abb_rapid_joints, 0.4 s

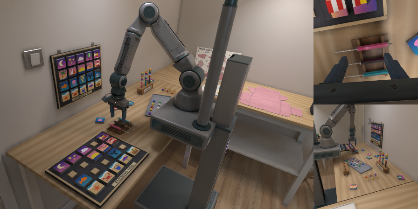R joints -6 40 36 130 -55 27 0, 364 229 892, 0 1 -100, 100 -7 0, 70. Torso joints 593. Base. Camera -259 1006 1536, 40 -78 -48, -86 -50 9
MoveAbsJ [-5.8,39.7,36.0,129.5,-54.8,27.1,0.4], vmax, fine, tool0;
g_MoveTo 70.4;
Set_torso [593.0];
Set_base [0.0,0.0,0.0];

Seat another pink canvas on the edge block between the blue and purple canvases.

MoveAbsJ [11.6,37.9,34.8,133.2,-57.4,24.9,-12.3], vmax, fine, tool0;
